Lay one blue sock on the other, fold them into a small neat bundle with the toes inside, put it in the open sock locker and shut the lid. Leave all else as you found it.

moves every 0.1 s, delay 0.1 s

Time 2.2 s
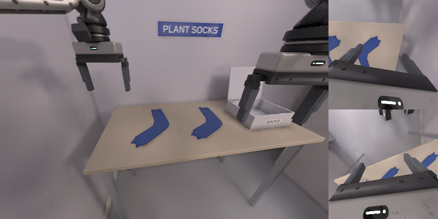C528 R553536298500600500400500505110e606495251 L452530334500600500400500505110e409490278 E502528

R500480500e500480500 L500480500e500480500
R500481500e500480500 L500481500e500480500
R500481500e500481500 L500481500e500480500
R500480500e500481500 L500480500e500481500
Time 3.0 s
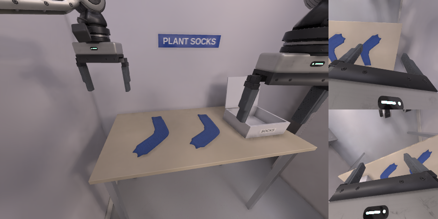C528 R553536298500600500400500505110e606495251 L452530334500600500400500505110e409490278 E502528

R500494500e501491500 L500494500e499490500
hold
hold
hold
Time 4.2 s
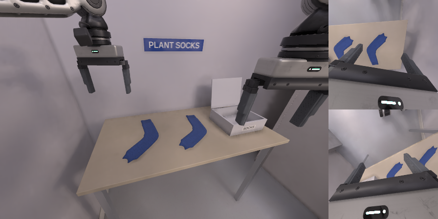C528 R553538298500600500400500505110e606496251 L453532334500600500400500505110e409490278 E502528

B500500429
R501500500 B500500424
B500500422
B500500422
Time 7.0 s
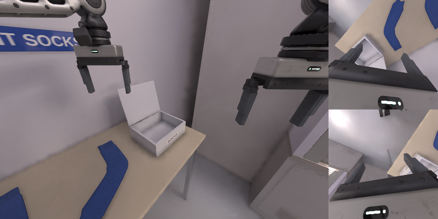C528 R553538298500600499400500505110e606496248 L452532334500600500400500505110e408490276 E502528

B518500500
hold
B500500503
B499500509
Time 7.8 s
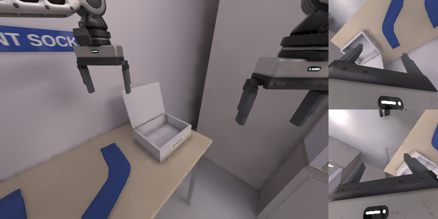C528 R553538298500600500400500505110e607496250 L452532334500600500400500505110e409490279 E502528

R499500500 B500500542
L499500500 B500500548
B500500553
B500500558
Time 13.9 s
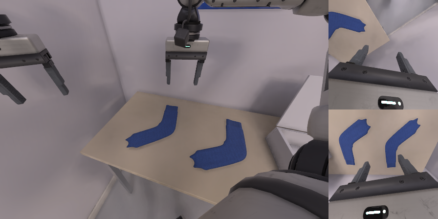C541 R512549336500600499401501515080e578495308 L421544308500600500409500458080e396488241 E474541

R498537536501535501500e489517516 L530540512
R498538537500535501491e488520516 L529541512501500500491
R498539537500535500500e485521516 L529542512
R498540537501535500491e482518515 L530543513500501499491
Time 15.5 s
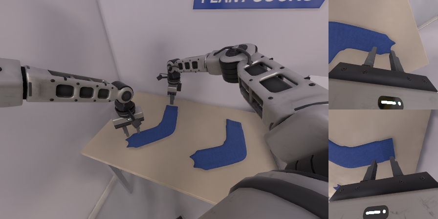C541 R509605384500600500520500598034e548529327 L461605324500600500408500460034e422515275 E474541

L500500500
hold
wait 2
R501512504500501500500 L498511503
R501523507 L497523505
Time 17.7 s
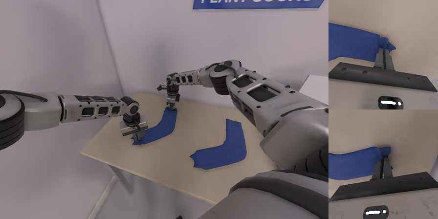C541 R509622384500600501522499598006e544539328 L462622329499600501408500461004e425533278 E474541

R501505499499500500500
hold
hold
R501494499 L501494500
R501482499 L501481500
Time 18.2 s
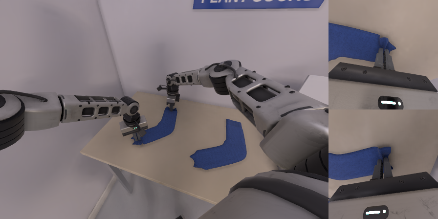C541 R509622384500600501522499598005e544539328 L463622329499600501408500461004e425533278 E474541

R501465501 L501465500
R500454500 L501455499e495470496
R500453500 L500454500
R500458499 L500458500
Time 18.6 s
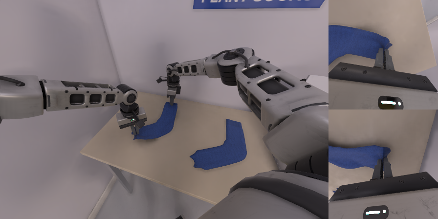C541 R509607384500600500522500598005e548531328 L463607329500600501408500461004e422524277 E474541

R500469500 L500469500
R500479500 L500479500
R500490500 L500490500
hold
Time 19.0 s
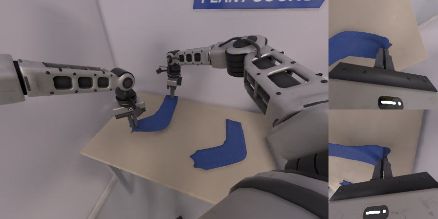C541 R509594384500600500522500598005e551523327 L463594328500600501408500461004e421516275 E474541

hold
hold
hold
hold
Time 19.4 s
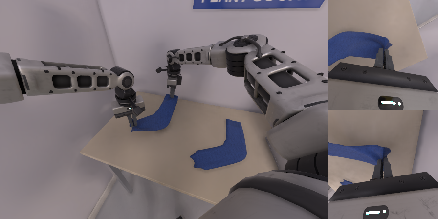C541 R509594384500600500522500598005e550523327 L463594328500600500408500461004e421516275 E474541

B500500498
B500500489
B500500473
R502500500 L501500500 B500500457
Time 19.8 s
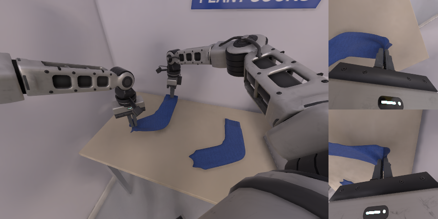C541 R509594384500600500522500598005e550523327 L463595328500600500408500461004e420516274 E474541

R503500500 L502500500 B500500444
R502500500 B500500435
R501500500 L501500500 B500500431
B500500431
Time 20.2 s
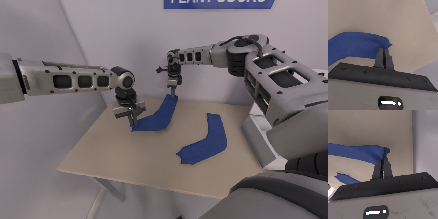C541 R509594384500600500522500598005e548523328 L463595328500600500408500461004e419516273 E474541

B500500436
B500500446
B500500459
R499500500 L499500500 B500500475
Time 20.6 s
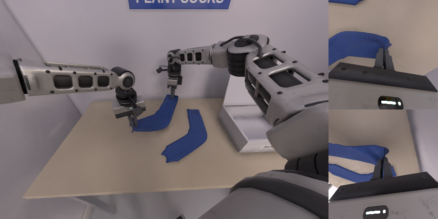C541 R509594384500600500522500598005e549523327 L463595328499600500408500461004e420516273 E474541

R498500500
L498500500500500499500
R498500500
hold
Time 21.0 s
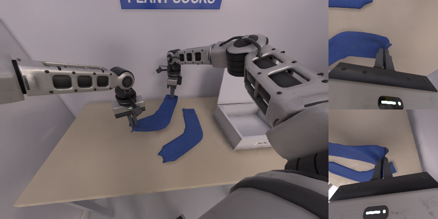C541 R509594384500600500522500598005e551523327 L463595329500600500408500461004e421517275 E474541

hold
hold
hold
hold
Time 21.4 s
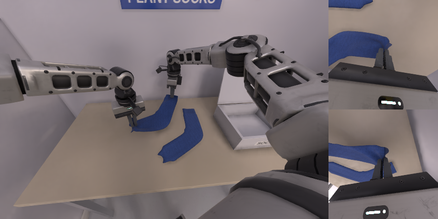C541 R509594384500600500522500598005e550523327 L463595328500600500408500461004e420517275 E474541

hold
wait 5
R505500498500499500500 L507500497500499500500
R510500496500498500500 L515500494500498500500
R518500494500497500500 L525500490500497500500
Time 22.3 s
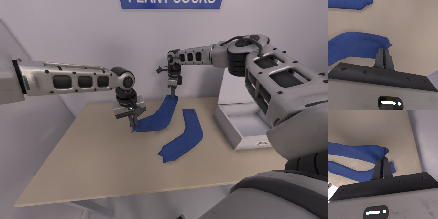C541 R510595383500600500521500598005e551523327 L465595328500600500408500460004e421516275 E474541

R524500493500496500500 L532500487500496500500
R529500491500495500500 L538500484500495500500
R531500490500495500500 L542500482500495500500e525493504
R531500489500495500500 L544501481500495500500
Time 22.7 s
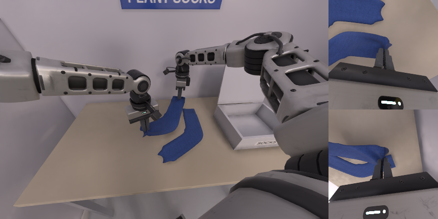C541 R521595379500600500515500599005e562522325 L479595322500600500411500454004e427515276 E474541

R531501489499495500500 L543501481500494500500
R532502490499494500500e531507489 L543501482500494500500
R532503490500494500500e530507488 L543503482500494500500e525511505
R532506490500495500500 L543506482500495499500e522523507
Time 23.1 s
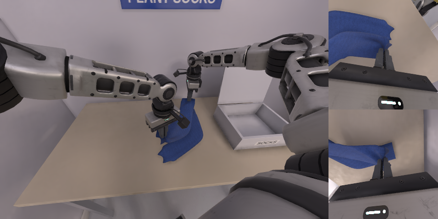C541 R534595375500600500507500600005e575522320 L497595314500600500415500447004e439513277 E474541

R529509490500495499500 L539510483500495499500e517530506
R519520494 L525519490e512537506
R507531498 L510531496500499500500e504545505
R497535502 L497535502
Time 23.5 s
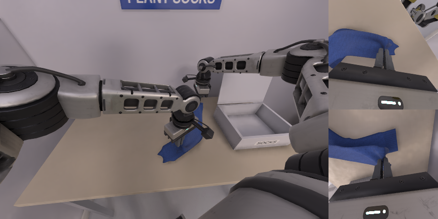C541 R544602372500600500501500600005e584525316 L511602308500600500419500442004e446526280 E474541

R490533505 L491533504e495527500
R487529506 L487529506500500500500e492521499
R486526507 L486526507
R487521506 L487521507
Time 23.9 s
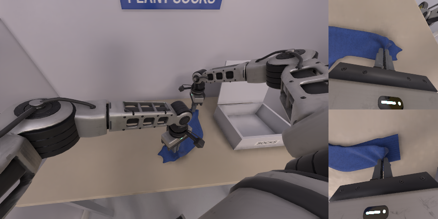C541 R539616374501600500501500600005e576531320 L506616310500600500419500442004e444540280 E474541

R490517505500499501510 L489517505500500500510
R494510505 L492511501
R498505506500500500514 L494505498500500500511
R500502506 L495502496
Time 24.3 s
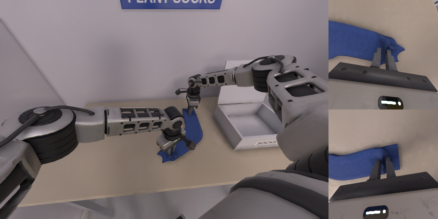C541 R537621376500600500500500600024e573534322 L503621311500600500419500442024e442543280 E474541

R500501506500500500510 L495501497500500500510
R501501506 L495500497
R500499505 L495498497
R499489502 L496489497
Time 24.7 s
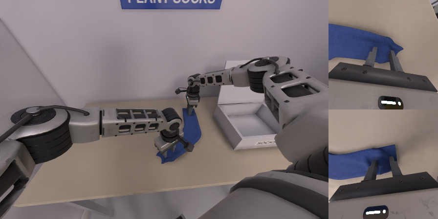C541 R537621378500600499500501600035e570535323 L501621310500600500419500442035e440543280 E474541

R497477497 L496478496500500500503
R492469486501503500500 L491470491e485477500
R487469475501507499506 L486469485500500500509
R481474464500514499500 L480474479
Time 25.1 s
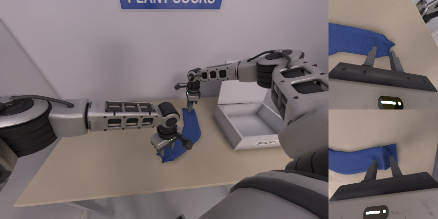C541 R534612375500600500503500600037e573531322 L498612307500600500419500442046e435537280 E474541

R478481456500520499504e515491492 L475481474500500500509
R475489451500522499500 L471486471
R473495448501522500504 L470489469499500501509
R472499446501522500500 L470491469
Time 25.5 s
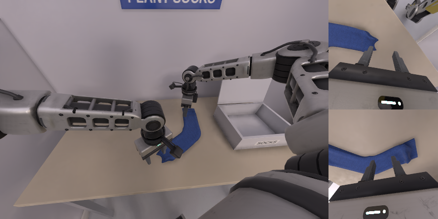C541 R524604356502600501531498595049e580525318 L487604295501600501419501442064e421529277 E474541

R472501445500522500503 L469492468499500500510e468488484
R472502446500522499500 L469493468
R472502446500522499504 L469494468500499500509
R473503446500521500500 L470497468
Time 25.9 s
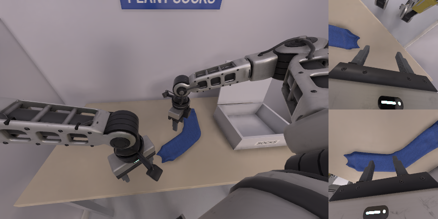C541 R512605333503600502559496581056e577523319 L474600282501600500419501442083e407524270 E474541

R474504449501520500500e471497511 L471497470499500501505
R478505457501516500500e470498510 L476498475
R483504467500513500500e473500507 L481499481
R489503478500509500500 L488500487500500500500
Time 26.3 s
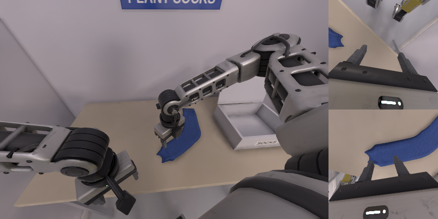C541 R502606313504600503577494563056e566522324 L462599270500600500419500441089e395522261 E474541

R493501487500505500503 L493500493
L497500497
L499500499
R500501500
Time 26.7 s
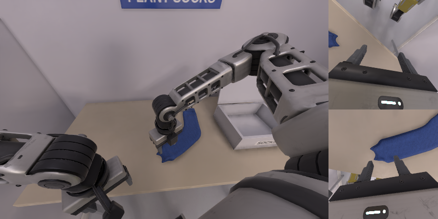C541 R499606308505600503582494558059e560522325 L459599268500600500419500441089e391522257 E474541

hold
R500500500
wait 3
R500512501500499500500
R499524502501498499500
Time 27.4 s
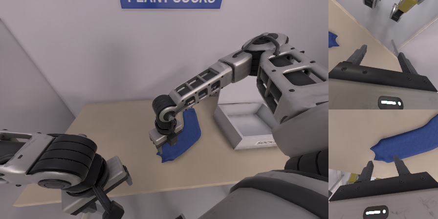C541 R499607308505600503582494558059e560522325 L459599268500600500419500441089e391522257 E474541

R499529501501497499500
R499528501
R500523500
R501517500500500500485
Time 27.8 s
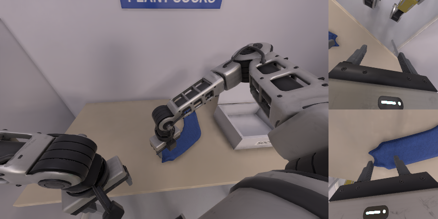C541 R499618309506600504580493560059e556529327 L459599268500600500419500441089e391522257 E474541

R503509502501500499500
R505503504501500498476
R508503506502500497500
R508502506503500496490e498496501
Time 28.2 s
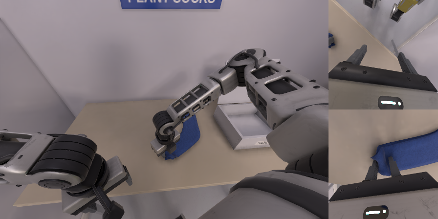C541 R500622310507600505579492560029e555531327 L459599268500600500419500441089e391522257 E474541

R509502506504500494490e492496501
R508502506505500493491e487497501
R507502505504500495490
R506501504502500498495
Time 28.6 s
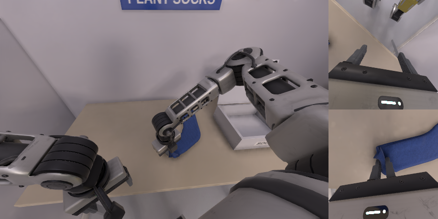C541 R503622312514599510578483560010e553530327 L459599268500600500419500441089e391522258 E474541

hold
hold
hold
R504491505499499500500
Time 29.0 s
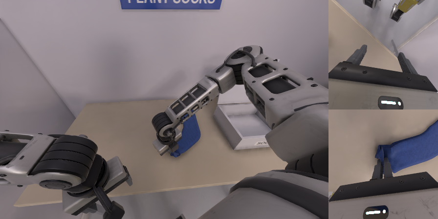C541 R504622313515598512578481560006e553530327 L459599268500600500419500441089e391522257 E474541

R508481509497496501490
R511473515495494502500 L500500500
R514471519493491503500
R518473524491489504500
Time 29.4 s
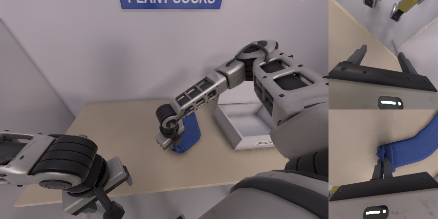C541 R507615316513599509575484564005e561525325 L459599268500600500419500441089e391522257 E474541

R522477528490487505500
R524483532490485506500
R525489534489484507500
R525499534489484508500
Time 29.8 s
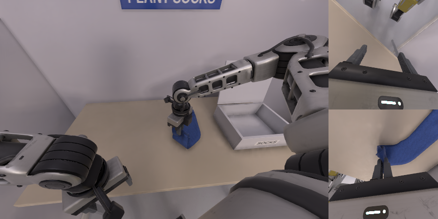C541 R516605328505600496563499578005e578523319 L459599268500600500419500441089e391522257 E474541

R525508533490484509500
R523515529492486508500
R520519526493489507500
R516521521495493506500e495510504
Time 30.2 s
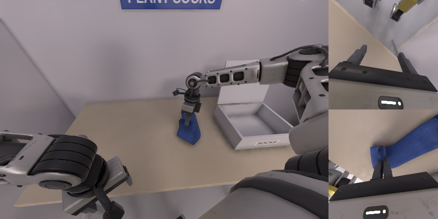C541 R526608341495598481544519588005e585527315 L459599268500600500419500441089e391522257 E474541

R513522517496496504500e493509505
R510520513497498503500e493510505
R507516510497499502523e493508504
R504507507
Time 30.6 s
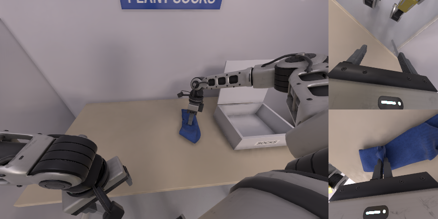C541 R532616349490596474537528589005e583532317 L459599268500600500419500441089e391522257 E474541

R502497505500500500522
R503485506
R504477509500499500511
R504478519502497500500
